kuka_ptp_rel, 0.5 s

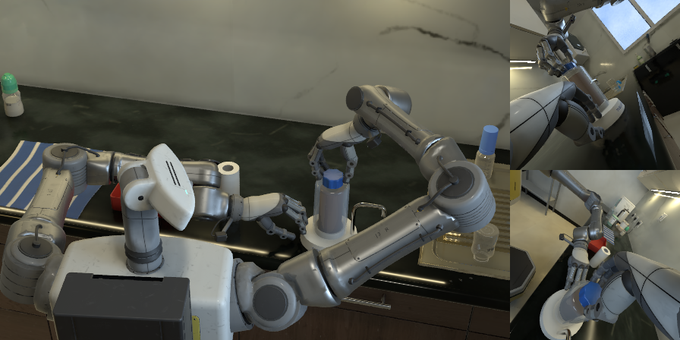R joints -40 122 55 109 145 -62 -45, 494 -348 191, 0 0 -100, 32 95 0, 45, tips 13 20 134, 25 81 135, 5 81 135, -11 74 131. L joints 82 26 -78 99 -140 9 -135, 481 -268 31, 10 -65 -75, -10 75 -66, 16, tips 16 -34 135, 25 -66 135, 7 -67 135, -11 -67 131. Torso joints 565. Base. Camera -1006 -273 1271, 81 6 -58, 7 -100 0

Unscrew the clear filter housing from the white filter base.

R: PTP_REL {A1 11.94, A2 -8.30, A3 -8.27, A4 19.78, A5 -39.14, A6 8.10, A7 66.19}
R: GRIP(57.0)
R: SET_thumb({thumb_x -1.3, thumb_y -8.0, thumb_z -0.3})
R: SET_index({index_x 0.0, index_y 5.8, index_z 0.0})
R: SET_middle({middle_x 0.9, middle_y 6.0, middle_z 0.0})
R: SET_ring({ring_x 0.0, ring_y 11.8, ring_z 0.0})
L: PTP_REL {A1 0.03, A2 -0.02, A3 -0.07, A4 -0.08, A5 0.02, A6 -0.09, A7 0.02}
L: GRIP(15.0)
